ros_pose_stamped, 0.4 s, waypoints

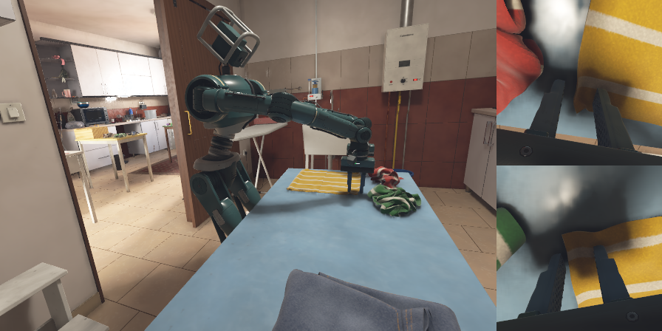R 590 -105 819, -3 0 -100, -100 0 3, 31. L 600 135 824, -3 1 -100, -100 0 3, 31. Base. Camera 592 -1061 1172, -40 88 -25, 91 40 -8
right_pose: {position: {x: 0.5895, y: -0.1052, z: 0.8190}, orientation: {x: 0.708, y: -0.706, z: -0.013, w: 0.012}}
right_gripper: {position: 0.0308}
left_pose: {position: {x: 0.6003, y: 0.1354, z: 0.8239}, orientation: {x: 0.708, y: -0.706, z: -0.014, w: 0.005}}
left_gripper: {position: 0.0309}
base: {forward: 0.0000, left: 0.0000, turn_left: 0.000}

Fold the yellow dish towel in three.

right_pose: {position: {x: 0.5894, y: -0.1051, z: 0.8130}, orientation: {x: 0.707, y: -0.707, z: -0.013, w: 0.012}}
left_pose: {position: {x: 0.6004, y: 0.1354, z: 0.8187}, orientation: {x: 0.708, y: -0.706, z: -0.014, w: 0.005}}
base: {forward: 0.0001, left: 0.0000, turn_left: 0.000}
